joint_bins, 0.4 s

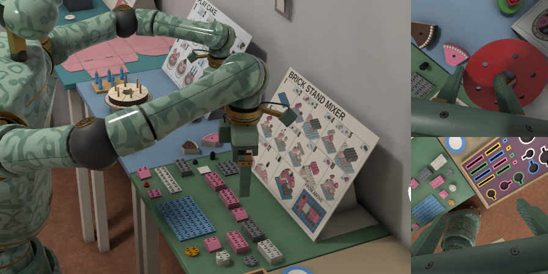R joints 135 41 -103 61 -125 137 149, 604 -356 338, 0 0 -100, 0 -100 0, 110. L joints 107 47 -95 73 124 -104 22, 623 357 118, 2 1 -100, 59 80 2, 48. Torso joints 197. Base. Camera 461 -1454 1081, 6 86 -51, 100 -6 1

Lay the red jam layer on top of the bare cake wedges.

128 128 128 128 128 128 128 255 145 196 121 230 133 119 192 93 128 128 128 128
